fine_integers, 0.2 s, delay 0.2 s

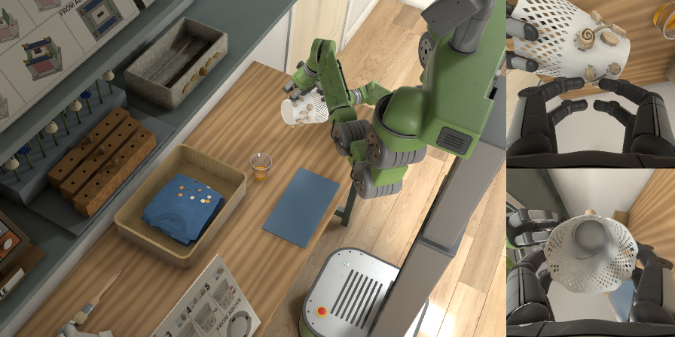R 437 -246 161, 57 81 14, 24 0 -97, 112, tips 18 -64 147, 18 64 147, -18 64 147, -18 -62 147. L 500 -194 237, 33 -11 -94, 33 94 1, 18, tips 18 18 131, 18 -16 131, -18 -12 130, -18 12 130. Base. Camera -22 1138 1606, 28 -55 -78, -87 -49 3
43664,-24586,16141,-14327,2976,-6605,11197,1833,-6441,14699,1842,6356,14699,-1842,6366,14693,-1842,-6224,14706,50021,-19449,23682,4738,27498,-740,1775,1783,1757,13109,1842,-1618,13129,-1842,-1161,13014,-1842,1212,13009,0,0,0

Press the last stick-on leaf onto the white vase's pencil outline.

43652,-24546,16181,-14293,2971,-6614,9700,1747,-3753,14995,1942,1950,14798,-1742,2158,14797,-1742,-2626,14805,50602,-18776,23301,6611,27177,-1194,2104,1882,1837,13090,1842,-1870,13085,-1842,-1698,13019,-1842,1809,13014,-6,0,1
